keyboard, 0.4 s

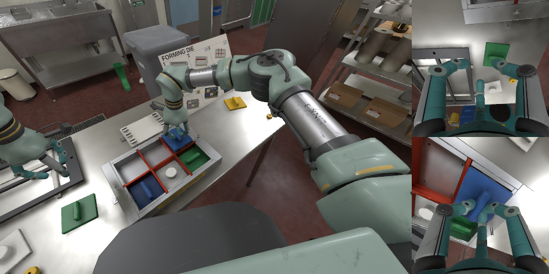R -114 511 442, -6 100 -3, 77 6 64, 10, tips 0 -18 146, 6 9 142, -6 9 142. L -424 422 234, 0 100 0, 91 0 -41, 47, tips 0 32 146, 27 -16 146, -27 -16 146. Base. Head -12 50. Camera 591, 0 77 64, 100 0 0

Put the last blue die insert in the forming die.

R> f18 s1 x10 L> x1
